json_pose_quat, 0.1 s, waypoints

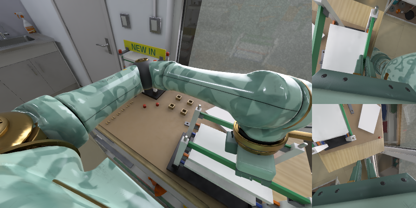R 446 -271 353, 42 0 -91, 91 2 42, 16. L 313 -86 250, 2 -33 -94, -100 -8 0, 7. Base. Head 34 45. Camera 122 46 560, 58 40 -71, 57 -82 0
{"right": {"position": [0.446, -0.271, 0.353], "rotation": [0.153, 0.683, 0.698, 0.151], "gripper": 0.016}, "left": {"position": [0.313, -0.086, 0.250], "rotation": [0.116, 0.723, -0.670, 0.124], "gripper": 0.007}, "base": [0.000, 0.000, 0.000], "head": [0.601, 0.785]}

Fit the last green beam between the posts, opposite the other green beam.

{"right": {"position": [0.446, -0.272, 0.353], "rotation": [0.154, 0.683, 0.698, 0.152]}, "left": {"position": [0.313, -0.086, 0.249], "rotation": [0.115, 0.725, -0.668, 0.125], "gripper": 0.000}, "base": [0.001, 0.000, 0.000]}
